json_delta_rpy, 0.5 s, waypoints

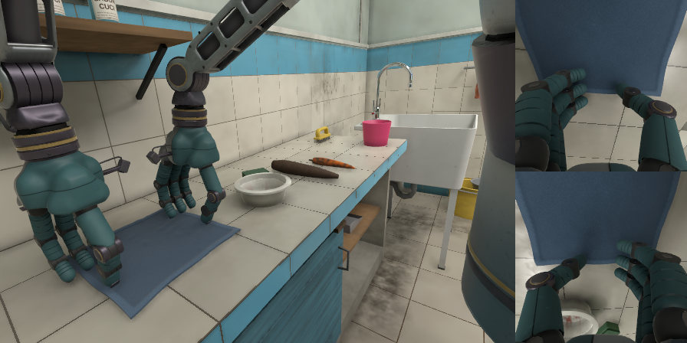R 451 637 37, 5 13 -99, 63 76 13, 66, tips 0 -48 232, 37 46 235, 0 46 235, -37 46 235. L 251 805 31, 4 -2 -100, -63 -77 0, 65, tips 0 48 232, 37 -45 234, 0 -45 234, -37 -45 234. Camera -220 506 343, 95 -8 -31, -11 -99 -8

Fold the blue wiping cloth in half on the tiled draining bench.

{"right": {"position": {"x": -6.9, "y": -7.4, "z": -3.4}, "rotation": {"roll": -1.3, "pitch": 1.1, "yaw": 0.0}, "thumb": {"thumb_x": 0.0, "thumb_y": -0.4, "thumb_z": 0.1}, "index": {"index_x": 0.0, "index_y": 0.4, "index_z": 0.3}, "middle": {"middle_x": 0.0, "middle_y": 0.4, "middle_z": 0.3}, "ring": {"ring_x": 0.0, "ring_y": 0.4, "ring_z": 0.3}}, "left": {"position": {"x": -6.6, "y": -8.6, "z": -1.7}, "rotation": {"roll": 0.1, "pitch": 0.0, "yaw": 0.0}, "grip": 0.33, "thumb": {"thumb_x": 0.0, "thumb_y": 0.2, "thumb_z": 0.1}, "index": {"index_x": 0.0, "index_y": -0.1, "index_z": -0.1}, "middle": {"middle_x": 0.0, "middle_y": -1.0, "middle_z": 1.0}, "ring": {"ring_x": 0.0, "ring_y": -0.1, "ring_z": -0.1}}}
